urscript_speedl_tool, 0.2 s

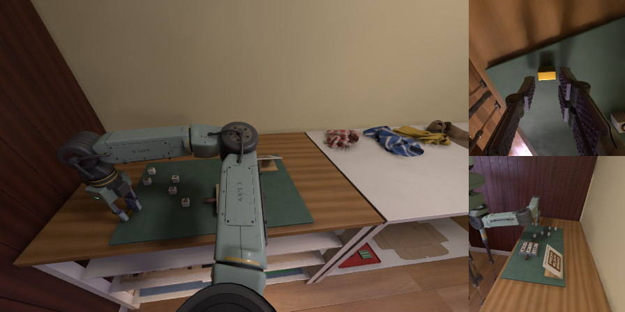R -350 461 295, 0 100 0, 24 0 97, 31. Base. Camera 513, 0 62 79, 100 0 0

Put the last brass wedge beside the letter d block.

speedl(in_tool([0.000, 0.001, 0.018, 0.00, 0.00, 0.00]), a=5)
rq_move(189)
set_base([0.000, 0.000, 0.00])
